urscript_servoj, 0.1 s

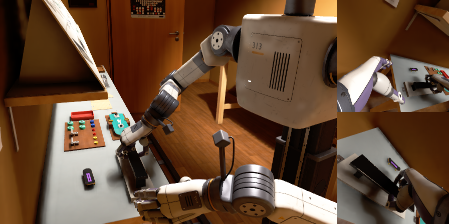R joints 6 54 -37 133 8 -90 61, 399 -287 859, -6 -20 -98, 98 -21 -1, 19, tips 17 23 107, 17 69 108, 7 45 63, -10 42 56, -22 42 51. L joints 9 29 -24 118 59 -52 50, 463 25 957, -15 -87 -47, -99 12 11, 96, tips 15 12 123, 21 -106 124, 4 -106 125, -13 -107 122, -28 -104 102. Torso joints 739. Base. Camera 735 486 1347, -49 -80 -36, -86 51 2
servoj([0.1102, 0.9436, -0.6507, 2.3248, 0.1354, -1.5782, 1.0595]) # right
rq_move(204) # right
set_thumb([0.017, 0.023, 0.107]) # right
set_index([0.017, 0.069, 0.108]) # right
set_middle([0.007, 0.045, 0.063]) # right
set_ring([-0.010, 0.042, 0.056]) # right
set_little([-0.022, 0.042, 0.051]) # right
servoj([0.1582, 0.5032, -0.4164, 2.0635, 1.0235, -0.9158, 0.8742]) # left
rq_move(0) # left
set_thumb([0.015, 0.012, 0.123]) # left
set_index([0.021, -0.106, 0.124]) # left
set_middle([0.004, -0.106, 0.125]) # left
set_ring([-0.013, -0.107, 0.122]) # left
set_little([-0.028, -0.104, 0.102]) # left
set_torso([0.739])
set_base([0.000, 0.000, 0.0000])

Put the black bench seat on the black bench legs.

servoj([0.1032, 0.9381, -0.6567, 2.3147, 0.1220, -1.5663, 1.0637]) # right
rq_move(244) # right
set_thumb([0.018, 0.040, 0.100]) # right
set_index([0.020, 0.051, 0.099]) # right
set_middle([0.007, 0.044, 0.063]) # right
set_ring([-0.010, 0.042, 0.057]) # right
set_little([-0.021, 0.042, 0.051]) # right
